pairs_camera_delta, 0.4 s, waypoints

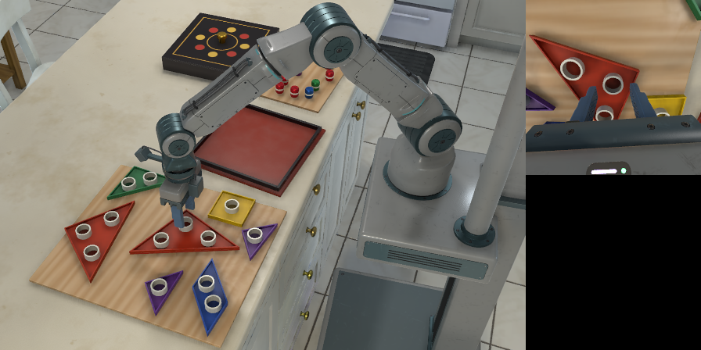R -172 84 1412, -1 72 69, 33 -65 68, 47. Base. Camera 1096, 0 -72 -69

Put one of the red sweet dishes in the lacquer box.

position x=-1 y=+6 z=+4 rotation rx=-0.2 ry=-0.3 rz=+0.1 | base forward=+0 left=+0 turn_left=+0.0
